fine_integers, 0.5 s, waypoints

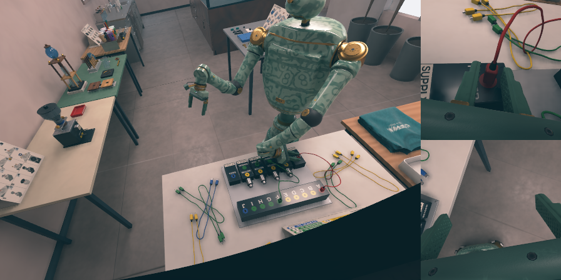R 542 -309 308, 42 0 -91, 0 -100 0, 110. L 302 239 68, -62 68 -39, 74 67 -1, 28. Base. Camera 1033 443 985, -40 -55 -73, -71 69 -13
54158,-30935,30848,30659,55,6758,11000,30199,23929,6800,-8246,-18280,-5334,2775,0,0,0

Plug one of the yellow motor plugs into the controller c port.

54146,-30934,30849,30676,53,6515,11000,31144,22945,7847,-8322,-18455,-5293,2582,6,25,-10
